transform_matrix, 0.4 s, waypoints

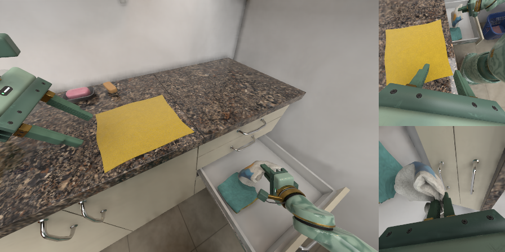R 462 -305 252, 89 2 -46, 45 19 87, 9. L 416 238 544, 20 -51 -83, -98 -16 -14, 60. Base. Head 0 46. Camera 228 0 743, 70 0 -72, 0 -100 0
right matrix: -0.104 0.453 0.885 0.462 0.981 0.192 0.017 -0.305 -0.162 0.871 -0.465 0.252; gripper: 0.009
left matrix: 0.059 -0.977 0.204 0.416 -0.844 -0.158 -0.513 0.238 0.533 -0.142 -0.834 0.544; gripper: 0.060
base: 0.000 0.000 0.000
head: 0.001 0.800

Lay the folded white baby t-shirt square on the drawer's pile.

right matrix: -0.259 0.509 0.821 0.449 0.950 0.288 0.121 -0.260 -0.174 0.811 -0.558 0.232; gripper: 0.006
left matrix: 0.059 -0.977 0.205 0.416 -0.844 -0.158 -0.513 0.238 0.533 -0.143 -0.834 0.544
head: 0.000 0.799
